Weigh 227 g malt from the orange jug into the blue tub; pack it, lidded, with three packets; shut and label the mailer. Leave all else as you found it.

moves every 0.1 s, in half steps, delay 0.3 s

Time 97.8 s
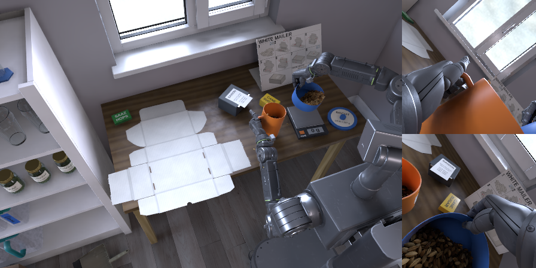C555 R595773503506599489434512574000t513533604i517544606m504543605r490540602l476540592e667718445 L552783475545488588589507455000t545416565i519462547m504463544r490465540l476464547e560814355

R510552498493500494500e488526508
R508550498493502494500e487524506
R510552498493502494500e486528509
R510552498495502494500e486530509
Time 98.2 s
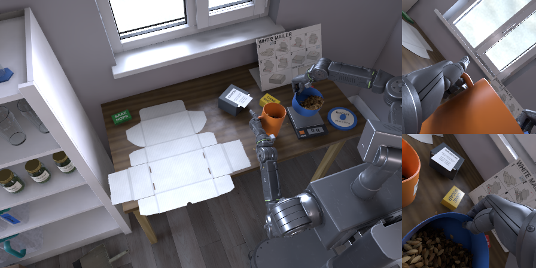C555 R597782503509599486435517574000t513533604i517544606m504543605r490540602l476540592e666721446 L552783475545488588589507455000t545416565i519462547m504463544r490465540l476464547e560814355

R511550499493500494500e489530505
R508544498e485526507
R505530497496500495500
hold
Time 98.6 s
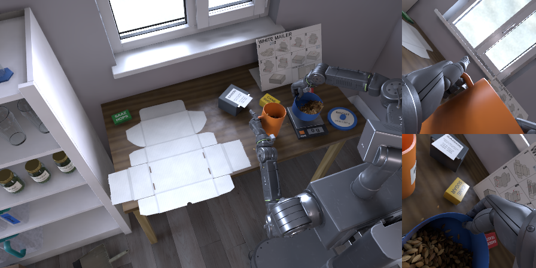C555 R598792503511598482436521574000t513533604i517544606m504543605r490540602l476540592e665726447 L552782475545488588589507455000t545416565i519462547m504463544r490465540l476464547e560814355

hold
hold
Rt503528485r501496498
hold
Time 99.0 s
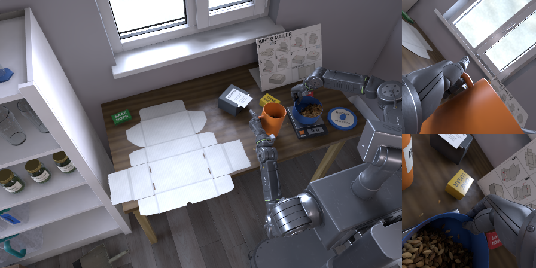C555 R600798503513597479437524574000t513533604i517544606m504543605r490540602l476540592e663729448 L552783475545488588589507455000t545416565i519462547m504463544r490465540l476464547e560815355

hold
hold
R498496496
hold
